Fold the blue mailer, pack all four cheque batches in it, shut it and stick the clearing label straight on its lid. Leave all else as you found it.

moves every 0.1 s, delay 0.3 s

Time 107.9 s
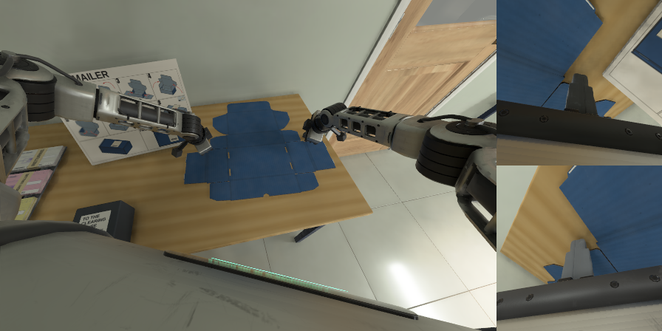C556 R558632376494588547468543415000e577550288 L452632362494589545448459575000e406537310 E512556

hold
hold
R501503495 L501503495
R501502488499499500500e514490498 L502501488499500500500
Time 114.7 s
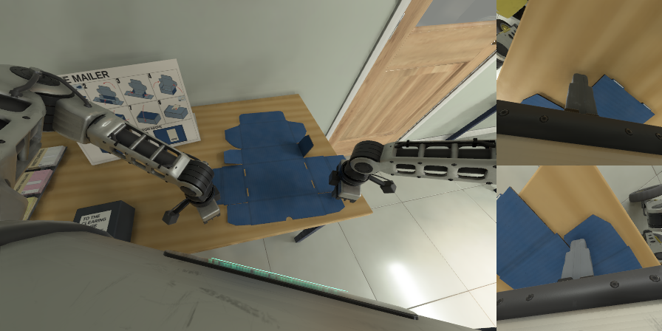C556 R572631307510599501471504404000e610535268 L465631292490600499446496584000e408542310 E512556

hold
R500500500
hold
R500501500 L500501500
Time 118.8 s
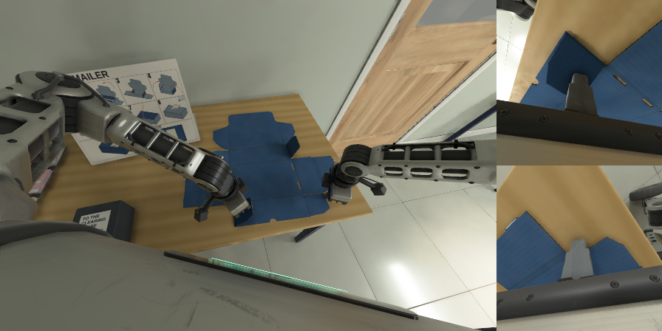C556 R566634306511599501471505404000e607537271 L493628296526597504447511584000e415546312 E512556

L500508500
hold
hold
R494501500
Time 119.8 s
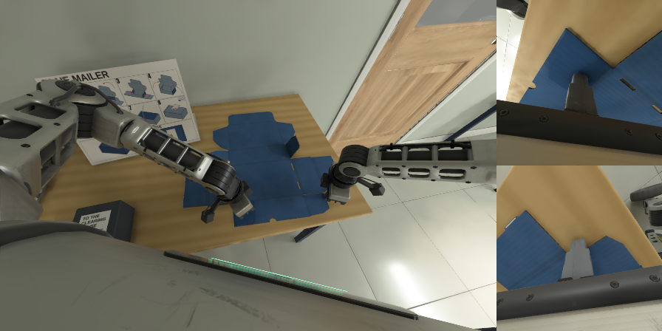C556 R565634306512599502471506405000e606537272 L494632296525597504447510584000e417549313 E512556

R490489499497499519500
R485484498497499523500
R479481497497500525500
R471482496498500519500
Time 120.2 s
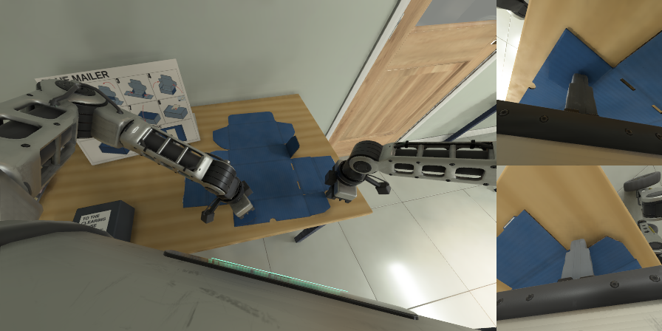C556 R565631306499600500470499405000e610536267 L494632296525597504447510584000e417549313 E512556

R464487495498500510500e498498504
R460495494499499502500e490498517
R465499496501500496500e486497522
R469505496501500495500
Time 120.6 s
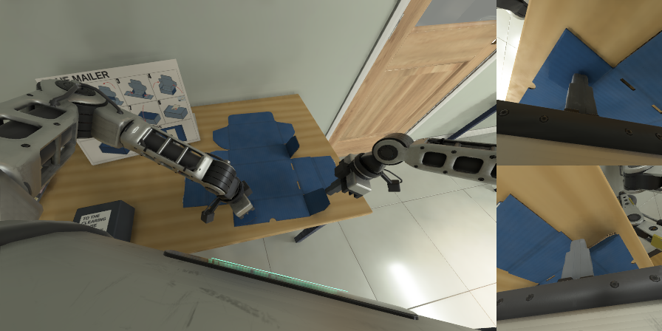C556 R559623306470595497472488405000e615536259 L494632296525597504447510584000e417549313 E512556

R472511497500500496500
R477516497500500498500
R483519497500500499500
R489519498
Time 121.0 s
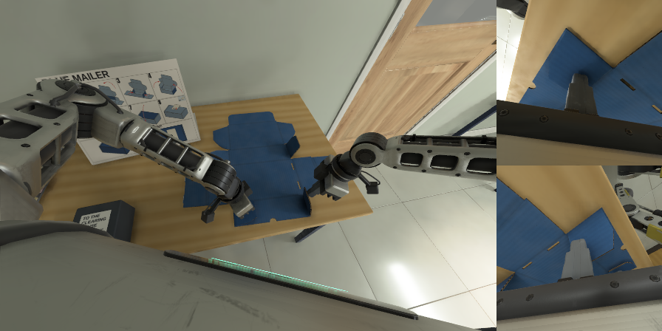C556 R544622304472596496473489405000e610535268 L495632296526597504447511584000e418549313 E512556

R493516499
R497510500
R500502501 L499506500
R507490502500500499500 L493494499499500502500
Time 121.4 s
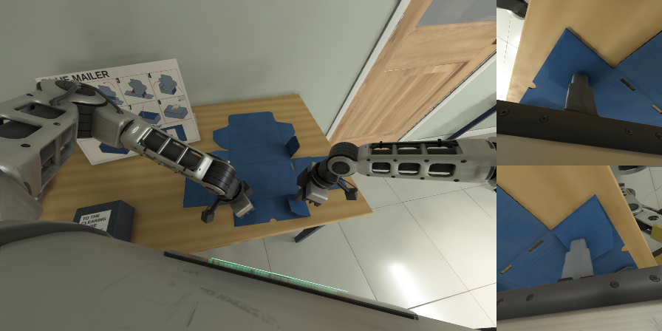C556 R536630302475597496472489405000e604540274 L495632296526597504447511584000e418549313 E512556

R516478503501500497500 L484480499499500504500
R522473504501500495500 L478471499500500504500
R524475507501500494500e508478494 L474472500499500505500e481474497
R522482515501500494500 L469480508499500507500e480474495
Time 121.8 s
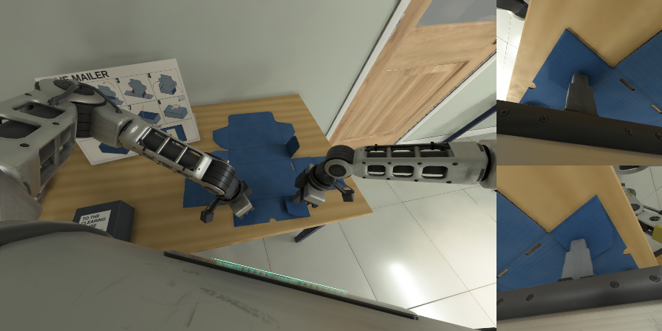C556 R536630302475597496472489405000e604540273 L493631296524597503447510584000e417548312 E512556

R517489523500500495500 L466488517499500508500e479478492
R504496531500500497500 L465495529499500508500e478482490
R492501537 L467500540499500506500e482484490
R484505536499500501500 L470504545499500504500e486490491
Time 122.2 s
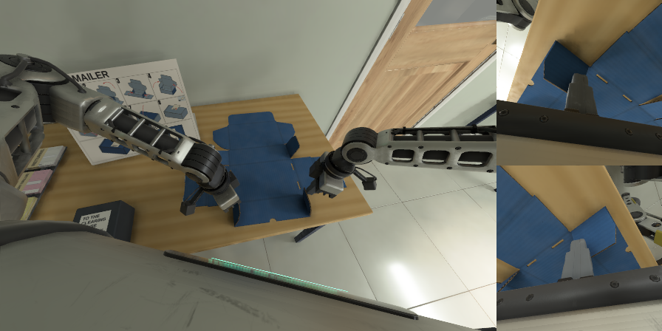C556 R546620306483599498471494404000e608532271 L482620297516599503446507584000e408538311 E512556

R479507533500500503500 L473508546500500503500e490497493
R476508531500500504500 L475510546500500502500e494498496
R475508531500500504500 L477510546
R477509530500500504500 L480511541
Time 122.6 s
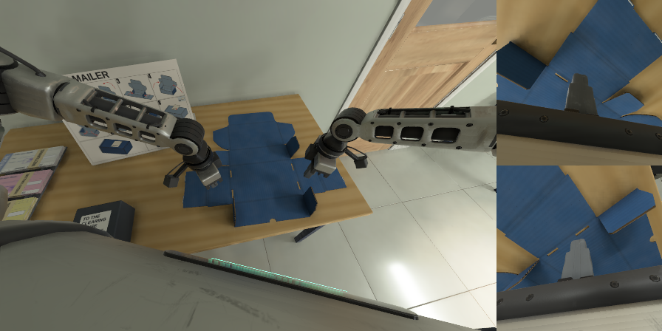C556 R544620321485599498471493404000e600533278 L468619313508600501446503584000e400531307 E512556

R481510529500500504500 L484512532500500501500
R486511528500500503500 L491513521
R490513527500500502500 L496514513
R492513527500500502500 L498515508
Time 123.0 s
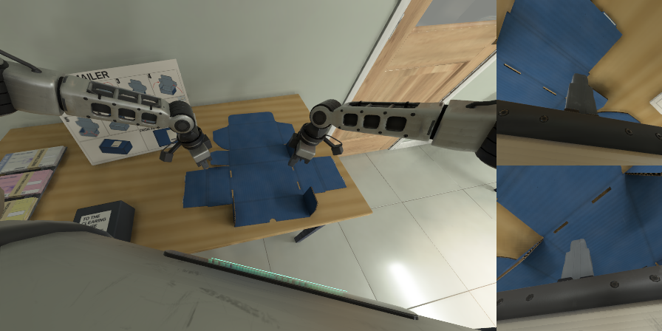C556 R533623334479598497472491404000e588540286 L458624332506600500446503584000e398532306 E512556

R493512525 L499514506
R496508516501501501500 L500508503
L500502501
R501500501501500500500
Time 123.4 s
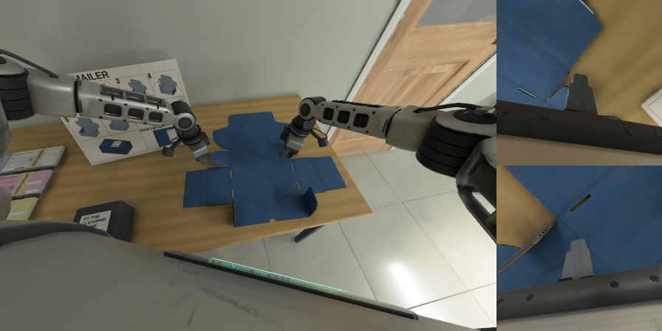C556 R528629346475597496473489404000e574548290 L455630339505600500446503584000e401535307 E512556

hold
hold
R501505501 L503501501500500499500
R502509501 L505502502501500498500
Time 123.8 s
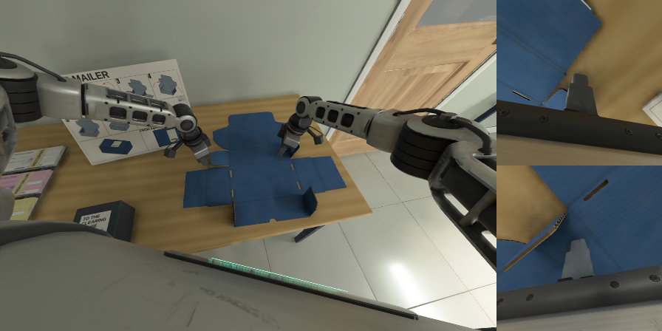C556 R527631350474597496472489405000e568550291 L455632340505600501446502584000e402536308 E512556

R501510501 L506502502501500497500
R500507500 L506500501501500495500
R500505500 L509496501501500493500
L512492502501500491500
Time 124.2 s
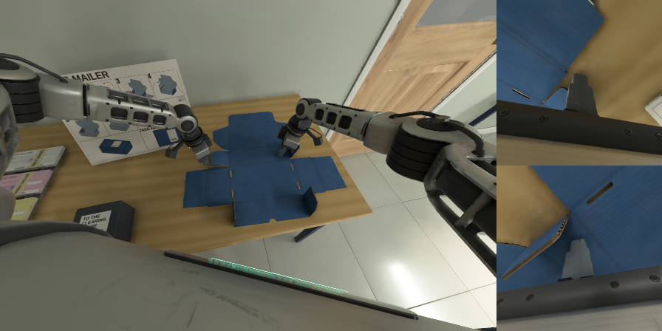C556 R528633351474597496472489404000e567551291 L456633341507600501446503584000e402537308 E512556

L514486503501500488500
L516482503502500486500
L522482503502501487500
L529484504501501490500e503497503
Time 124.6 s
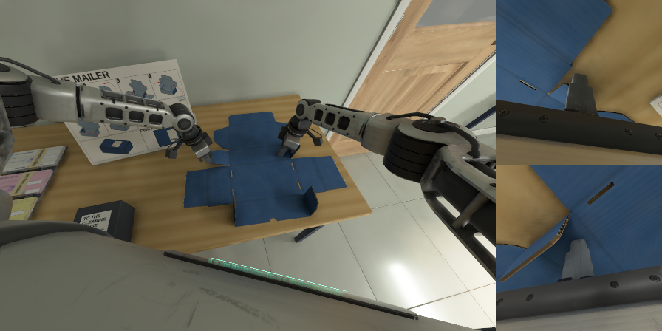C556 R528633351475597497472490404000e566552291 L459630341518598503446508584000e400537306 E512556

L533489505500500497500e518496514
L534495506500500504500
L533503506500500506500
L531510505499499505500
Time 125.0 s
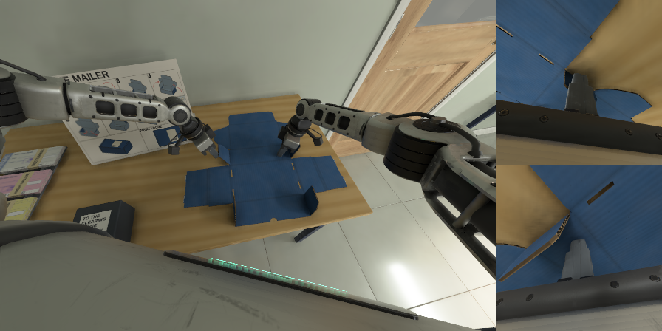C556 R528633351475597497472490404000e566552291 L469622343533594504448515584000e397536305 E512556

L525516504
L519519503500500501500
L513519502
L509517501
